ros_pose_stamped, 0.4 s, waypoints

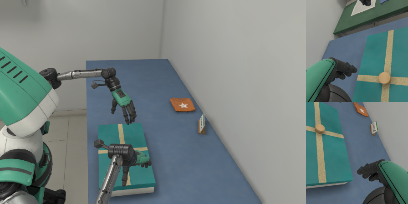R 442 -81 215, 1 0 -100, 64 77 1, 96, tips 15 -12 123, 21 105 124, 4 106 125, -12 107 121, -28 104 102. L 439 290 219, 0 -1 -100, -58 81 0, 96, tips 15 12 123, 21 -105 125, 4 -106 125, -12 -107 122, -28 -104 102. Base. Camera 310 -812 990, 21 83 -52, 98 -21 7
right_pose: {position: {x: 0.4424, y: -0.0811, z: 0.2148}, orientation: {x: 0.341, y: 0.940, z: 0.002, w: 0.003}}
right_gripper: {position: 0.0960}
right_thumb: {thumb_x: 0.0150, thumb_y: -0.0120, thumb_z: 0.1228}
right_index: {index_x: 0.0214, index_y: 0.1054, index_z: 0.1243}
right_middle: {middle_x: 0.0040, middle_y: 0.1061, middle_z: 0.1254}
right_ring: {ring_x: -0.0123, ring_y: 0.1069, ring_z: 0.1214}
right_little: {little_x: -0.0277, little_y: 0.1041, little_z: 0.1021}
left_pose: {position: {x: 0.4393, y: 0.2898, z: 0.2191}, orientation: {x: 0.305, y: -0.952, z: 0.003, w: 0.001}}
left_gripper: {position: 0.0960}
left_thumb: {thumb_x: 0.0154, thumb_y: 0.0123, thumb_z: 0.1229}
left_index: {index_x: 0.0212, index_y: -0.1046, index_z: 0.1246}
left_middle: {middle_x: 0.0038, middle_y: -0.1062, middle_z: 0.1254}
left_ring: {ring_x: -0.0124, ring_y: -0.1069, ring_z: 0.1219}
left_little: {little_x: -0.0281, little_y: -0.1040, little_z: 0.1024}
base: {forward: 0.0000, left: 0.0000, turn_left: 0.000}

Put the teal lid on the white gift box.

finished: true
